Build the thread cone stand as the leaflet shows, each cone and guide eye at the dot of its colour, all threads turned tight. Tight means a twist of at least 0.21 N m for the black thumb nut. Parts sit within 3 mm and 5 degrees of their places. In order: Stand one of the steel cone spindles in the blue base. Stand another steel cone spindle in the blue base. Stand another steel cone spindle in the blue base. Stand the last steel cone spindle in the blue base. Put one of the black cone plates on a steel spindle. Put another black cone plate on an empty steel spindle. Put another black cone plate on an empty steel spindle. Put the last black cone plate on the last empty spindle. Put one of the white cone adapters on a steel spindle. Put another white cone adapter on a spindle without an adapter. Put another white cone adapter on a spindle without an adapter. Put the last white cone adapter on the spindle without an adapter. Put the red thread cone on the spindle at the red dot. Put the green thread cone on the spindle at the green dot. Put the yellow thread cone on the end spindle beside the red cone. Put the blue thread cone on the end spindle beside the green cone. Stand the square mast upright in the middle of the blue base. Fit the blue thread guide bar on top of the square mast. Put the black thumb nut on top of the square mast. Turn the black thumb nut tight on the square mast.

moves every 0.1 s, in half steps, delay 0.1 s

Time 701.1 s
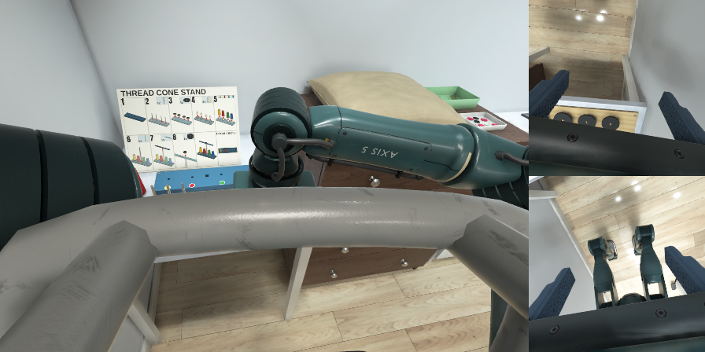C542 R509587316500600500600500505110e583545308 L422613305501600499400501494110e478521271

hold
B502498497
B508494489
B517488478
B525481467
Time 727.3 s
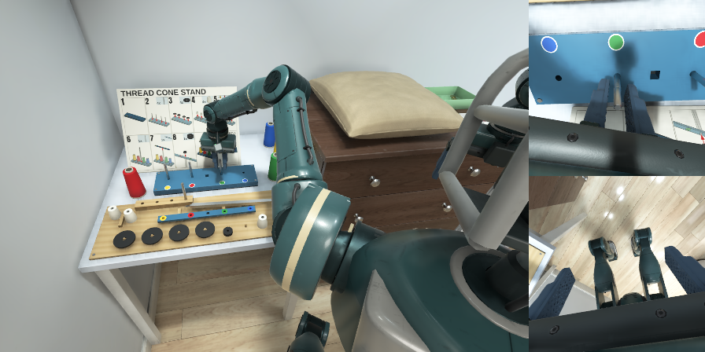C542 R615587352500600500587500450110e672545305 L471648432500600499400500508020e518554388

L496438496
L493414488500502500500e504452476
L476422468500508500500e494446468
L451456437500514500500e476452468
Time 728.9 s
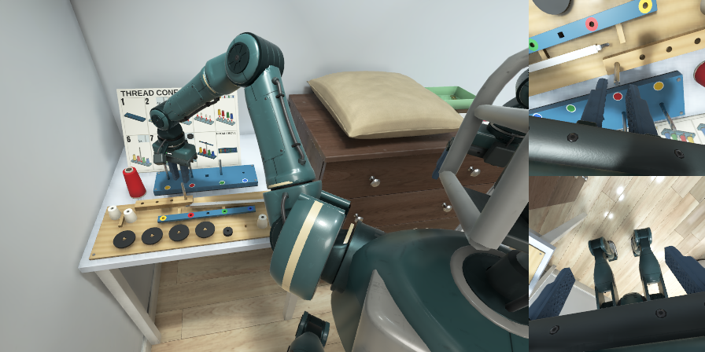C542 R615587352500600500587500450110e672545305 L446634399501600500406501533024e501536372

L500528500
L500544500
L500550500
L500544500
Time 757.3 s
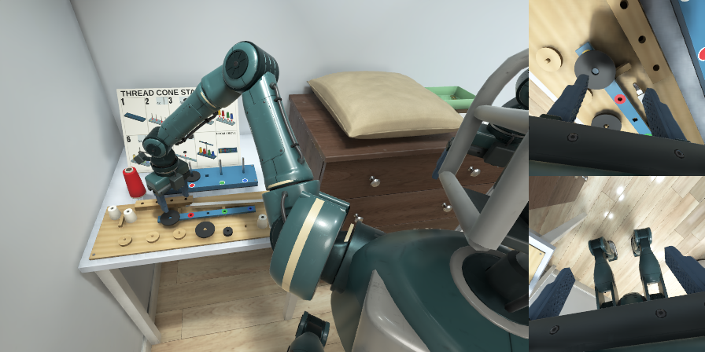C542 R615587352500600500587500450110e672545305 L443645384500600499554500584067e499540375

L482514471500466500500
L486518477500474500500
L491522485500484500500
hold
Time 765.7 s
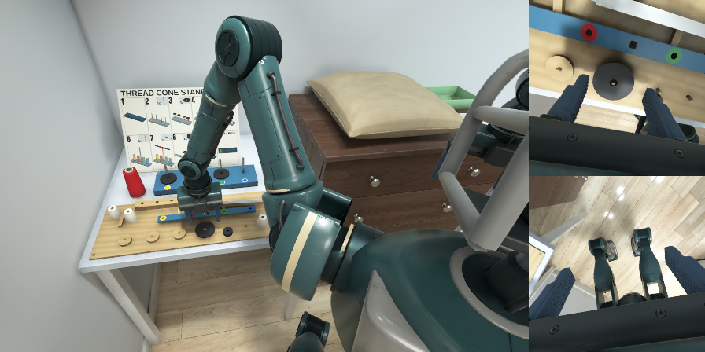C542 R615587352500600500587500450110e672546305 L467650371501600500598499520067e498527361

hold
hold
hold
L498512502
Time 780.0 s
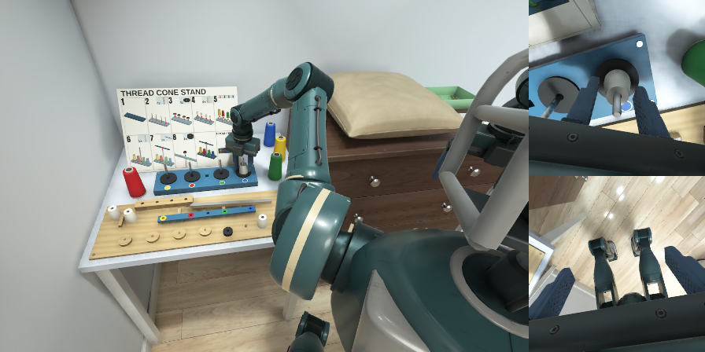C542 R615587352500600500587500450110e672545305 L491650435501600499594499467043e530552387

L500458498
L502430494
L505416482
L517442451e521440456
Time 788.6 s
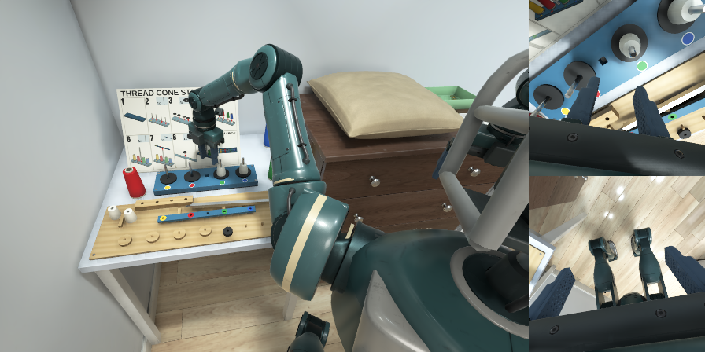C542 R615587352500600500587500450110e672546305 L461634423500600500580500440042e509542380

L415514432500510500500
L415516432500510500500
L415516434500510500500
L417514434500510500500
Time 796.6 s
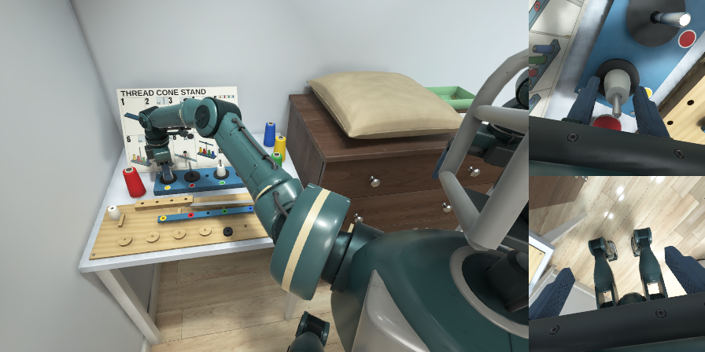C542 R615587353500600500587500450110e672545305 L425650423499600499543499410042e481569380

L496420496
L482422475498500502500
L458444447496500506500
L440472422495500508500
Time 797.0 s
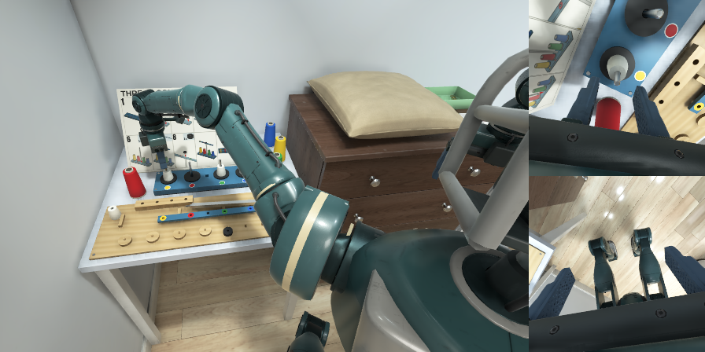C542 R615587352500600500587500450110e672545305 L423635421499600499543500410042e482561379

L434486414495500510500
L432492413495500512500
L432494413495500512500
L432502415493500511500
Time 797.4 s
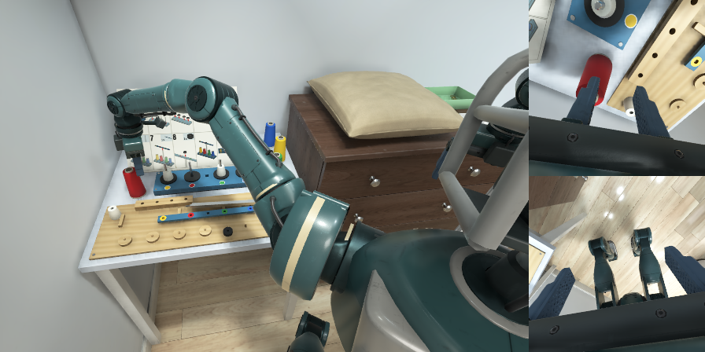C542 R615587352500600500587500450110e672545305 L410631404492600496543500410042e479556374

L434514416493500511500
L443536426495500510500
L458562443497500508500
L474570466
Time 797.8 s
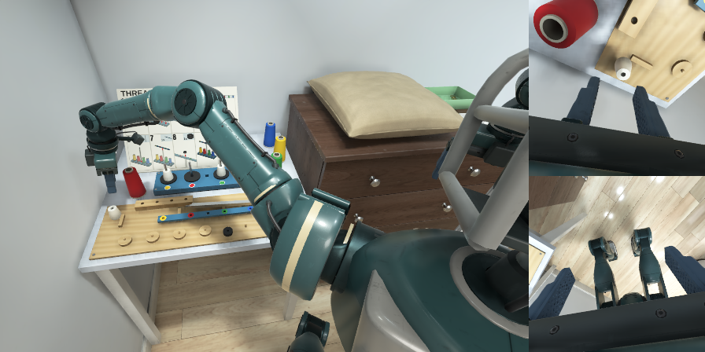C542 R615587352500600500587500450110e672545305 L397634387484598492543499410042e474557370

L489560485
L498538496500500502500
L500516500
hold
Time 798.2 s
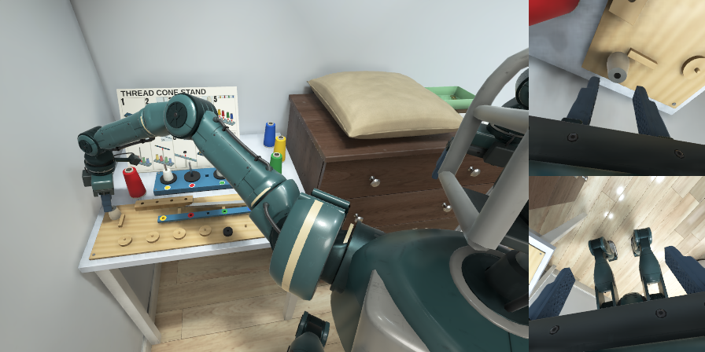C542 R615587352500600500587500450110e672545305 L394646382482598491543499410042e470562369

hold
L500500500
L500510502
L500526502
L502540502
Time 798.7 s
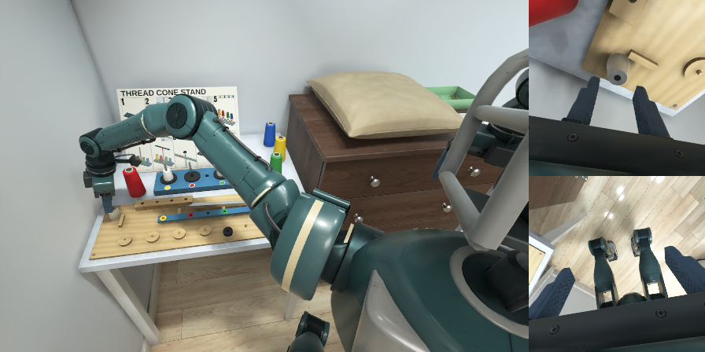C542 R615587352500600500587500450110e672545305 L394647382482598491543500410042e470563369

L502542500
L500530500
L500514500
hold
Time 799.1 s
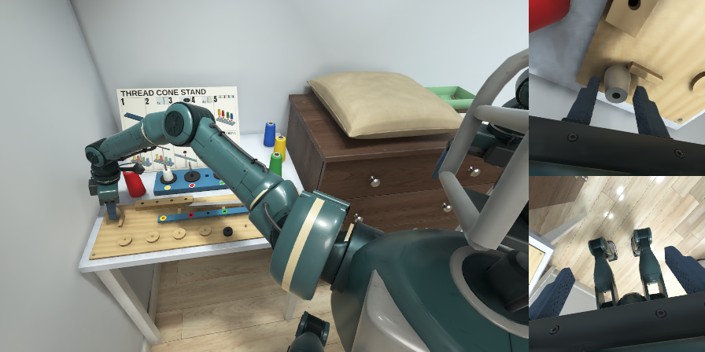C542 R615587352500600500587500450110e672545305 L394655382482598491543499410042e468567369

hold
L500500500500500500481
hold
hold
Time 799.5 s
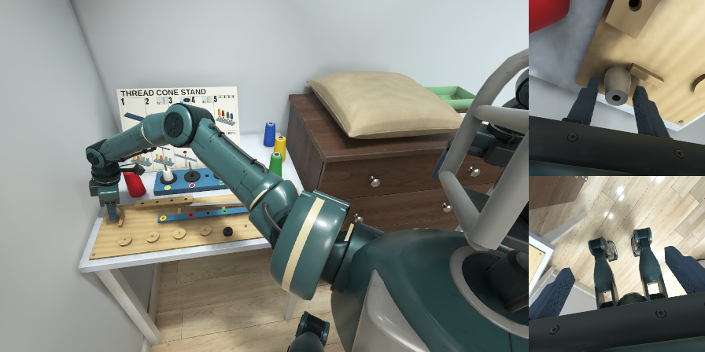C542 R615587352500600500587500450110e672545305 L394655382482598491543499410032e468567369

hold
hold
hold
L500500500500500500492
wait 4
L500480500
L504458504500498500500
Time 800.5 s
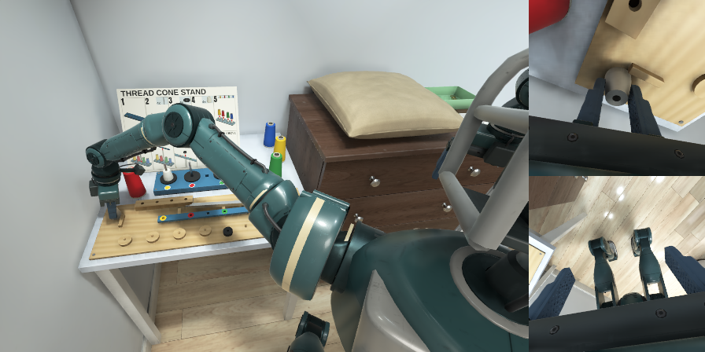C542 R615587352500600500587500450110e672545305 L394655382482598491543499410029e468567369

L524442520500490500500
L547442539500480500500
L566452555500470500500
L577464563498466500500
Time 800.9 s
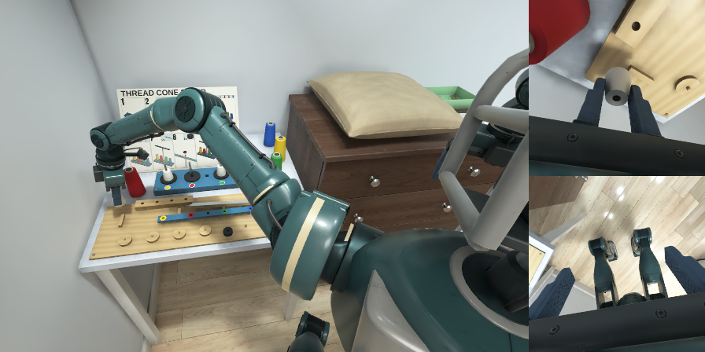C542 R615587352500600500587500450110e672545305 L400644388482598489552500414029e474560372

L583472568498464498500
L585474570500464498500
L583474568502464498500
L583474568500464500500
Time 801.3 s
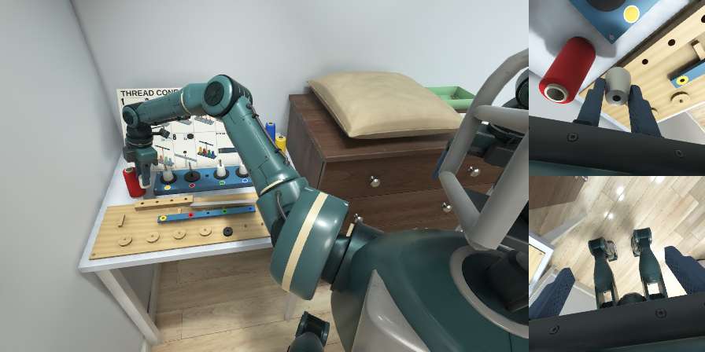C542 R615587353500600500587500450110e672545305 L417637402486598484572499431029e487557380

L583474570500462500500
L583474570500462500500
L581474566500464498500
L574478561502468498500
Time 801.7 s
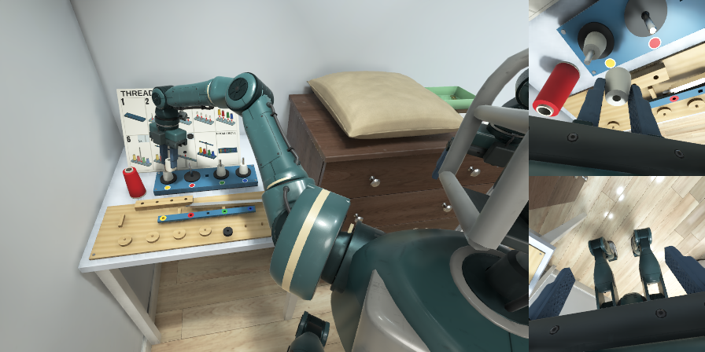C542 R615587352500600500587500450110e672545305 L434632417490598481588499452029e498558386

L555494546502476500500
L534510528500484500500
L515512511
hold
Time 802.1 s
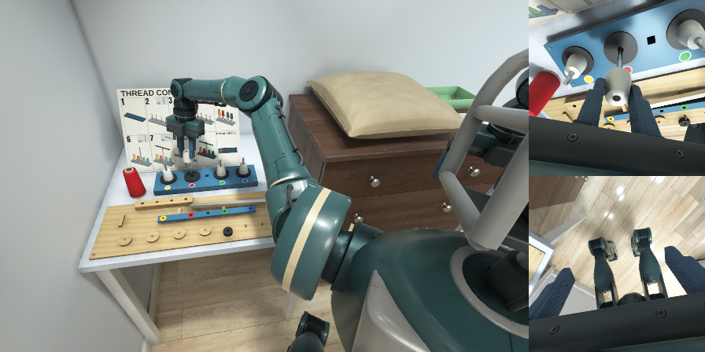C542 R615587352500600500587500450110e672545305 L445631425494598480594499467029e504561388

L500500500
hold
hold
L498506502
L500514502
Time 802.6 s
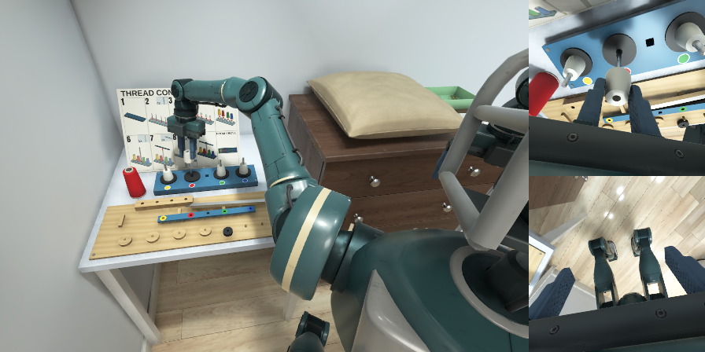C542 R615587352500600500587500450110e672545305 L445632426494598480594499467029e504561389

L500520502502500500500
L500522502
L500536500
L500550500
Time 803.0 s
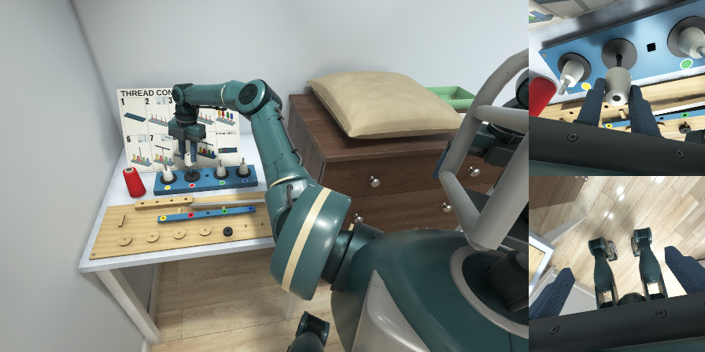C542 R615587352500600500587500450110e672545305 L445636426494598481594499467029e503563389

L500558500
L500552500
L500540500
L500526500
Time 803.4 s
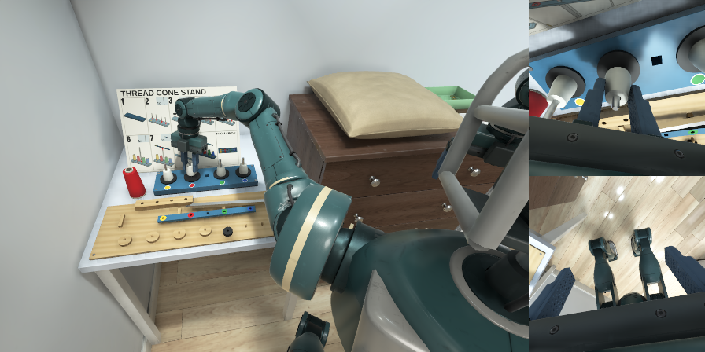C542 R615587352500600500587500450110e672545305 L445647426494598481594499467029e503569391

L500514500
hold
hold
hold
L500500500500500500513
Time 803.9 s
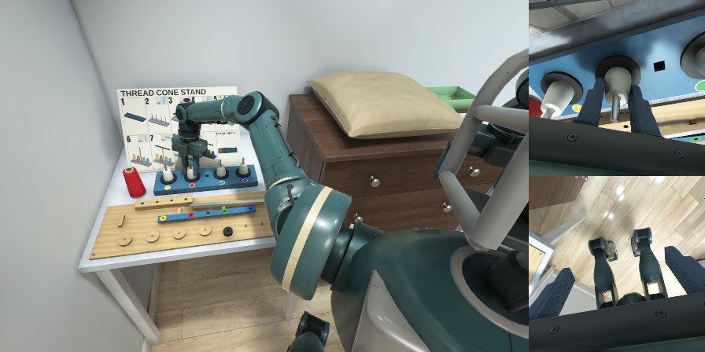C542 R615587352500600500587500450110e672545305 L445650426494598481594500467029e503571391

hold
hold
hold
L500496502
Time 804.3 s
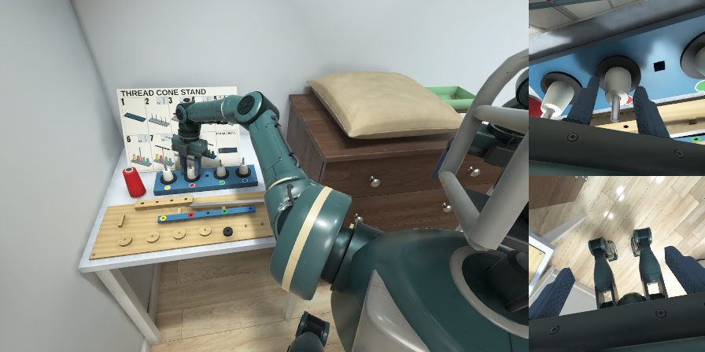C542 R615587352500600500587500450110e672545305 L445650426494598481594500467042e503571391

L500480502
L500458500
L496432498
L490418495502496500500
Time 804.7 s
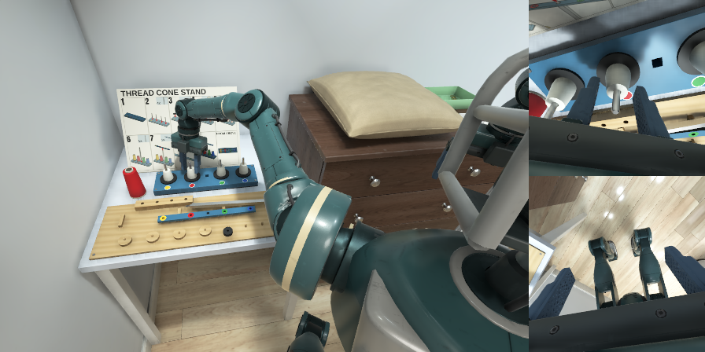C542 R615587353500600500587500450110e672545305 L445646426494598481594500467042e503568391

L465432486510486499500
L438458478520478499520
L422482473524474498500
L420490472524474498500e439480466
